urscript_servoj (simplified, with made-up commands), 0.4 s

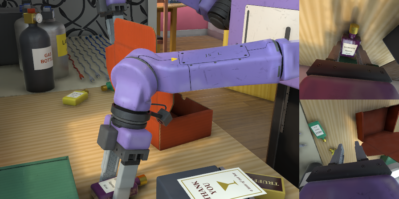R joints 134 65 61 103 -23 -105 68, 472 -271 926, 0 31 -95, 0 95 31, 36. L joints 93 22 78 56 -66 -83 59, 697 170 749, 26 0 -97, 0 100 0, 49. Torso joints 568. Base. Camera 910 651 1119, -48 -80 -36, -86 51 0
right: servoj([2.3309, 1.1429, 1.0659, 1.8019, -0.4004, -1.8409, 1.1889])
right: rq_move(157)
left: servoj([1.6212, 0.3794, 1.3554, 0.9733, -1.1568, -1.4471, 1.0312])
left: rq_move(123)
set_torso([0.568])
set_base([0.000, 0.000, 0.0000])

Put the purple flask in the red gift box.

right: servoj([2.3284, 1.1461, 1.0653, 1.8056, -0.4055, -1.8365, 1.1867])
left: servoj([1.6628, 0.3865, 1.4109, 0.9791, -1.1251, -1.5481, 1.0607])
left: rq_move(130)
set_torso([0.570])
set_base([0.000, 0.000, -0.0001])
